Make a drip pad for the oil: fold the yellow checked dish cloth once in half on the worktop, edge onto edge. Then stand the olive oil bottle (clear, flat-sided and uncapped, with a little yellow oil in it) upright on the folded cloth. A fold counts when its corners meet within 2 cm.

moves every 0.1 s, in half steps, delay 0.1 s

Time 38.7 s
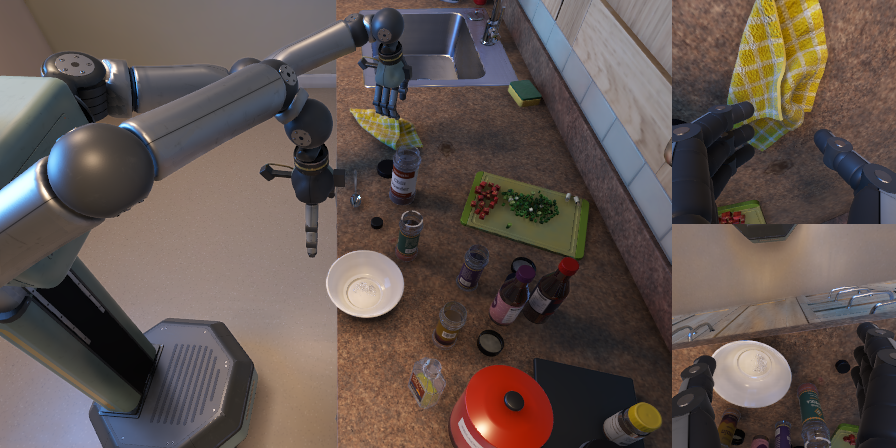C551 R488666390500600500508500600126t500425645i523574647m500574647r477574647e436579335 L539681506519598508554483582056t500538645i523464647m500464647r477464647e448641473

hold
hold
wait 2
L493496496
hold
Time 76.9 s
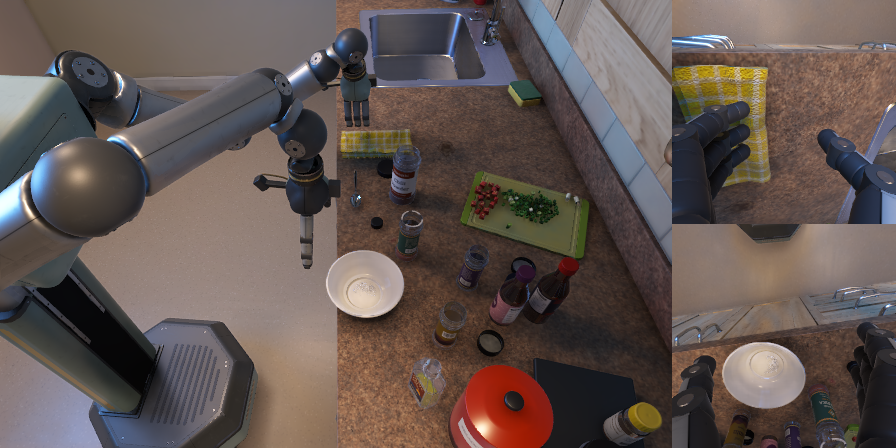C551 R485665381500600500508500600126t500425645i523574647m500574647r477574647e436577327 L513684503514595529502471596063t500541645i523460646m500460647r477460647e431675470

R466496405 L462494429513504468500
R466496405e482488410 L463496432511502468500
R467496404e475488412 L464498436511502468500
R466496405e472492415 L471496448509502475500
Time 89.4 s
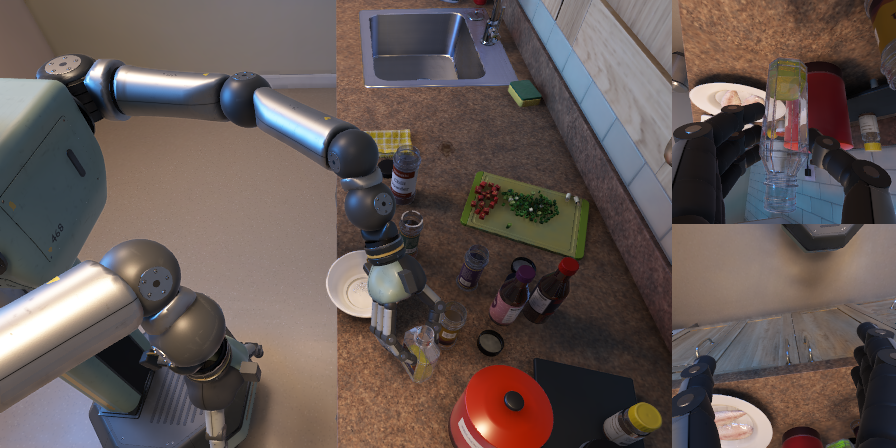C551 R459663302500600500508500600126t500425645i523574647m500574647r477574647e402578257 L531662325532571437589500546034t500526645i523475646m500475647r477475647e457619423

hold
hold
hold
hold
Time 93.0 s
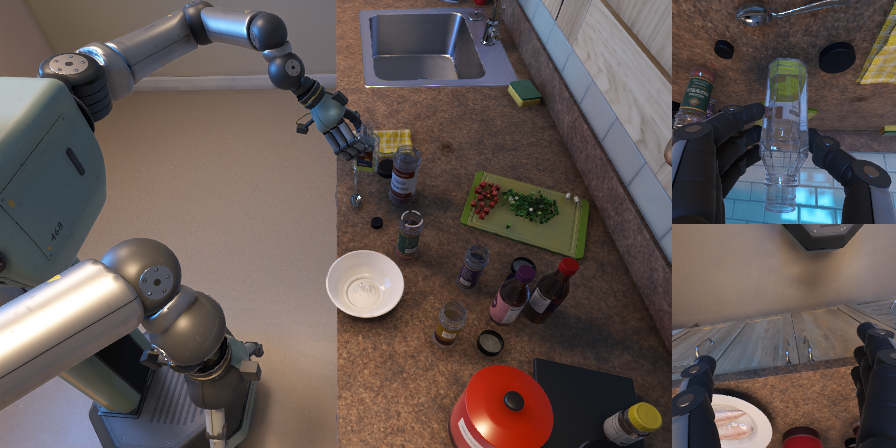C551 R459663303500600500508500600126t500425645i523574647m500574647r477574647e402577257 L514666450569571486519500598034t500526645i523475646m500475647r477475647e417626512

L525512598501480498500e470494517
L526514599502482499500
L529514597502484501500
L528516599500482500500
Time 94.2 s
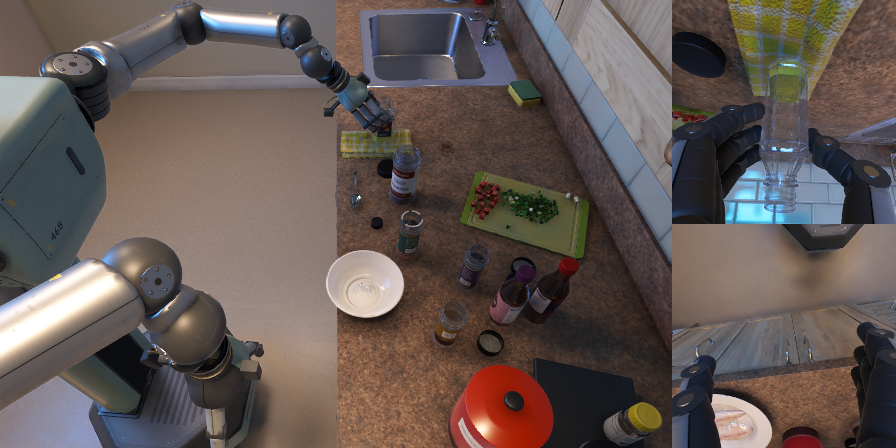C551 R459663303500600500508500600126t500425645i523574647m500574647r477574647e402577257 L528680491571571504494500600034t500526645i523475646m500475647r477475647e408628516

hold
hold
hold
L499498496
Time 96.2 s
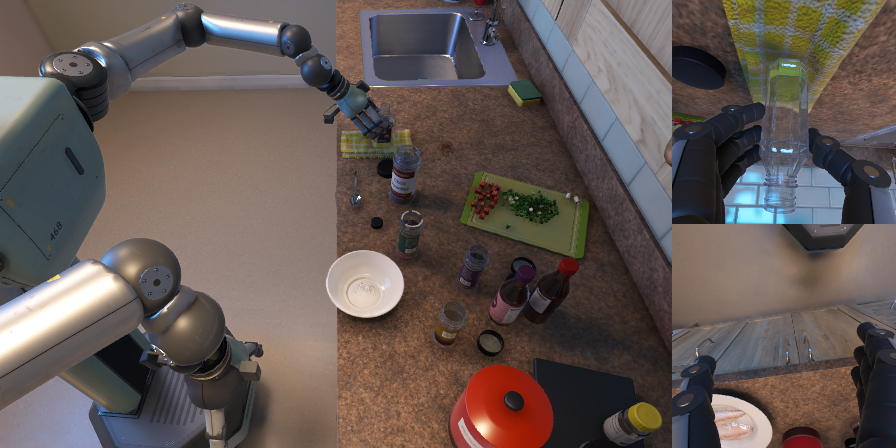C551 R459663303500600500508500600126t500425645i523574647m500574647r477574647e403577257 L528684491571570504494500600034t500526645i523475646m500475647r477474647e408630516

L498500499
Li500499500m500499500r500499500
Lt500501500i500499500m500499500r500499500
Lt500503500i500497500m500497500r500497500
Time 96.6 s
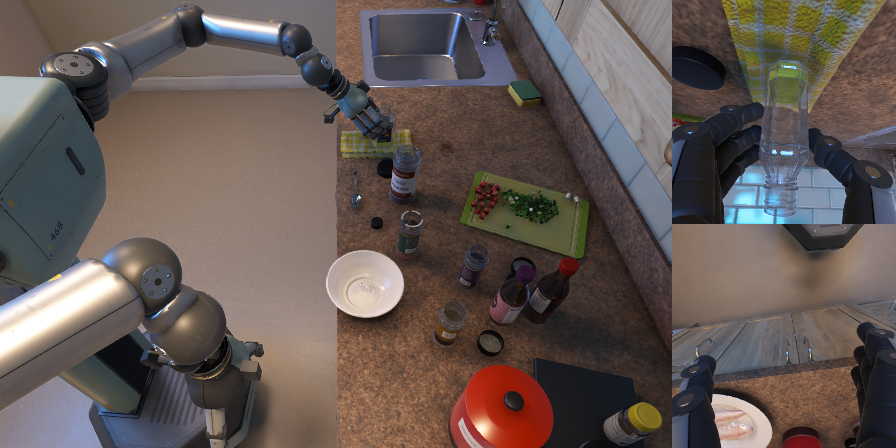C551 R459663303500600500508500600126t500425645i523574647m500574647r477574647e403577257 L528684491571571504494500600037t500528645i523473646m500473647r477473647e408630516

Lt500508500i500493500m500494500r500494500
Lt500510500i500490500m500491500r500491500
Lt500510500i500490500m500490500r500490500
Li500494500m500493500r500493500
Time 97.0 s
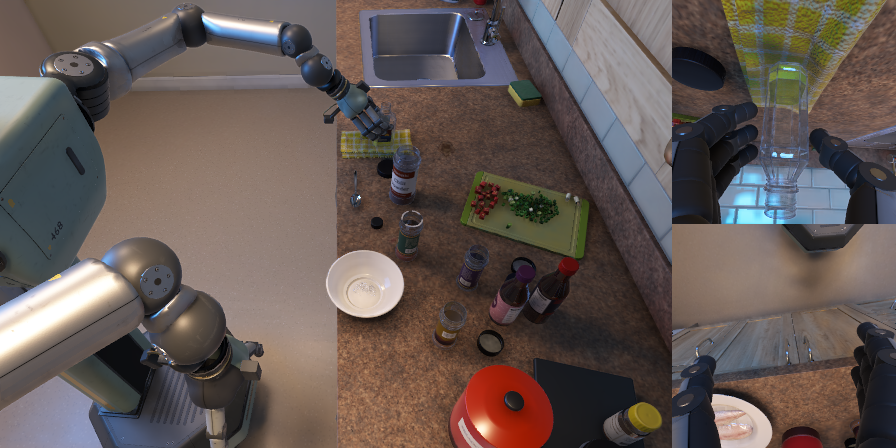C551 R459663303500600500508500600126t500425645i523574647m500574647r477574647e402577257 L528684491571571504494500600051t500535645i523466647m500466647r477466647e408630516

Li500497500
L496496499
L486488498
L474476497
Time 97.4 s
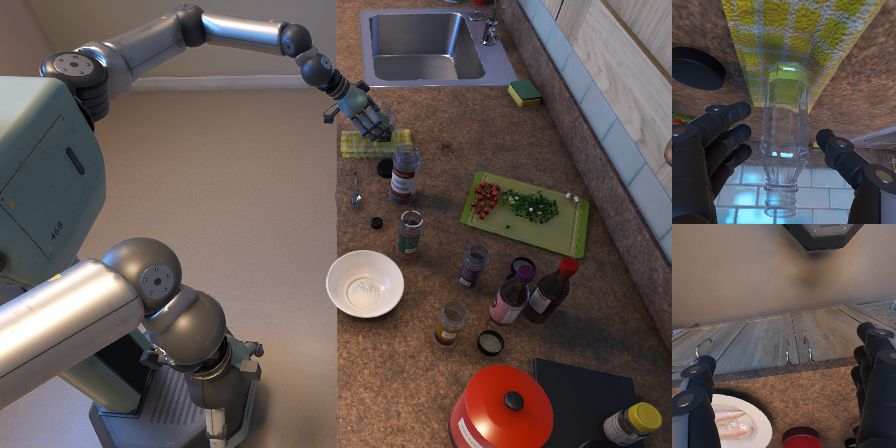C551 R459663303500600500508500600126t500425645i523574647m500574647r477574647e402577257 L527684491571571504494500600061t500540645i523462647m500461647r477461647e408630516

L459464497
L449458498
L442454498499502502500
L441456496500502506500
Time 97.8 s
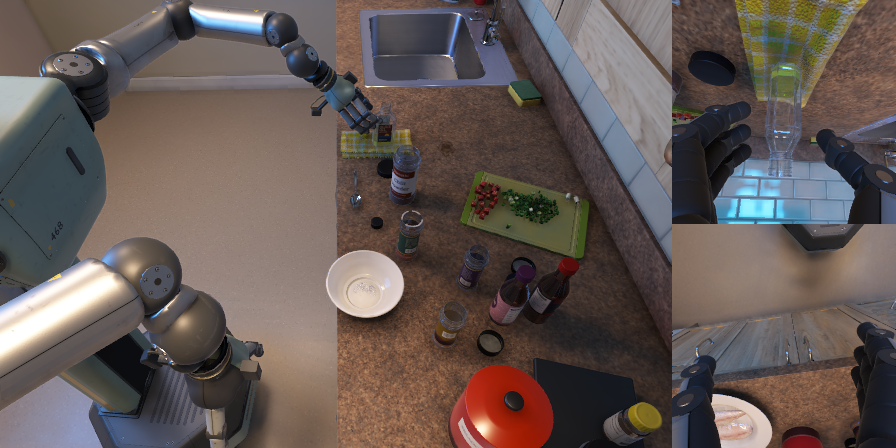C551 R459663303500600500508500600126t500425645i523574647m500574647r477574647e402577257 L518677490571571504494500600061t500540645i523461647m500461647r477461647e402627519

L431460493499502512500
L423468493499502518500
L419472494500504523500
L421476493499504525500
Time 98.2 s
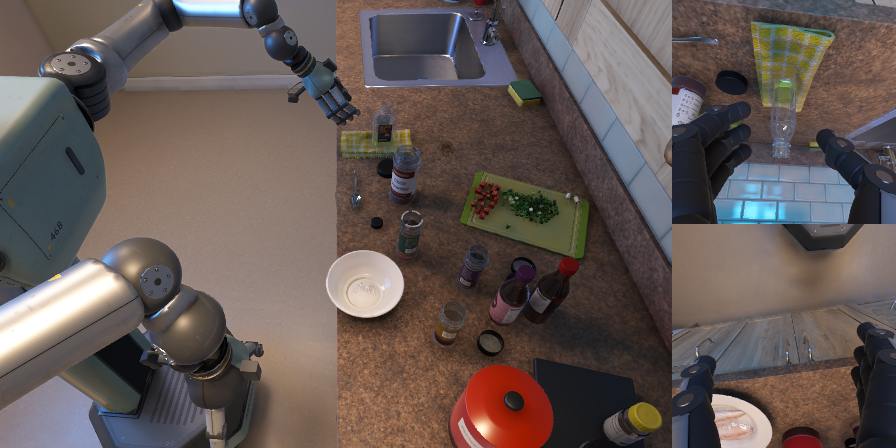C551 R459663303500600500508500600126t500425645i523574647m500574647r477574647e403577257 L503670489563577502496500600061t500540645i523461647m500461647r477461647e395622521

L440482494499502518500
L460490495501502513500
L480494497500502508500
hold
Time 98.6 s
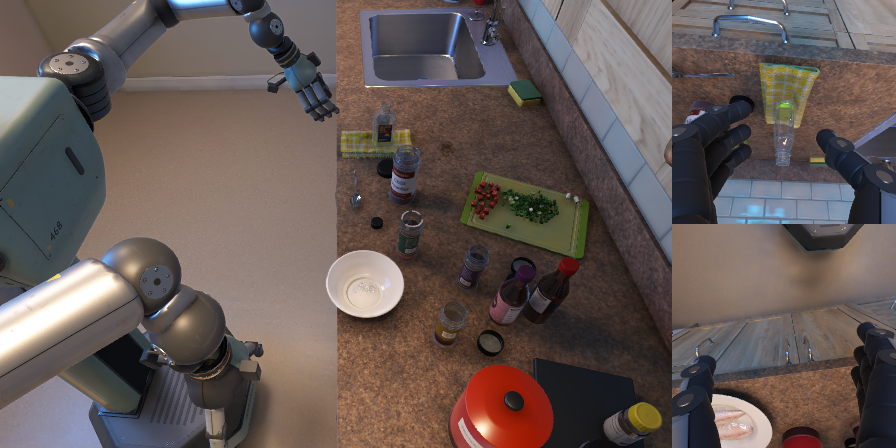C551 R459663303500600500508500600126t500425645i523574647m500574647r477574647e403577257 L492667488554584501498500600061t500540645i523461647m500461647r477461647e392620522

hold
hold
L496498499
hold
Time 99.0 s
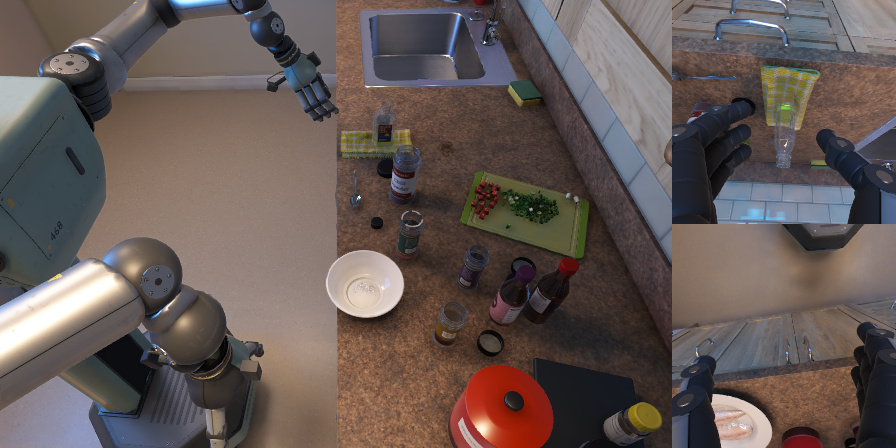C551 R459663303500600500508500600126t500425645i523574647m500574647r477574647e403577257 L492667488553585501498500600061t500540645i523461647m500461647r477461647e393620522

hold
hold
hold
hold
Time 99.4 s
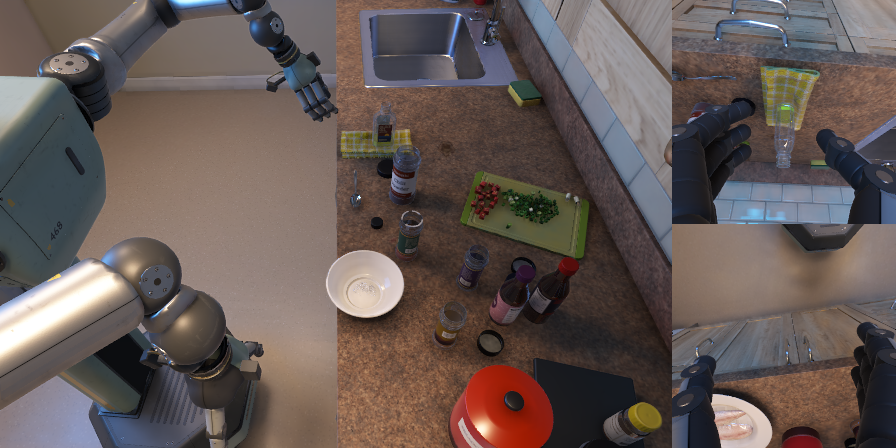C551 R459663303500600500508500600126t500425645i523574647m500574647r477574647e403577257 L491667488553585501498500600061t500540645i523461647m500461647r477461647e393620522

hold
hold
hold
hold
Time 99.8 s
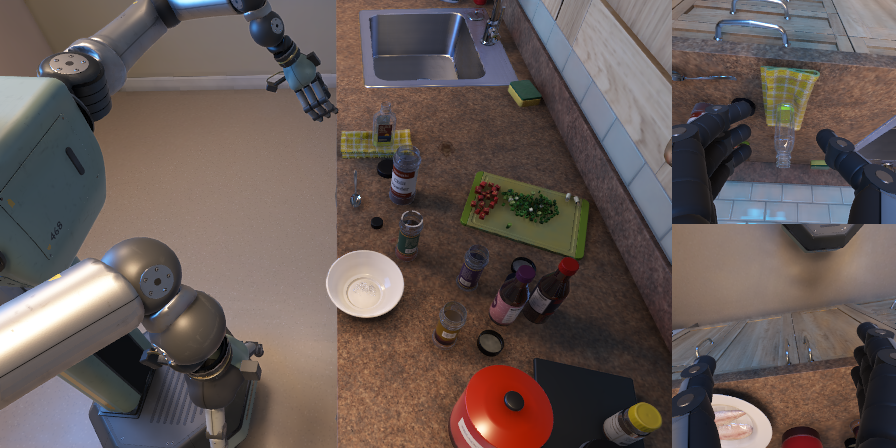C551 R459663303500600500508500600126t500425645i523574647m500574647r477574647e403577257 L491667488553585501498500600061t500540645i523461647m500461647r477461647e393620522

done
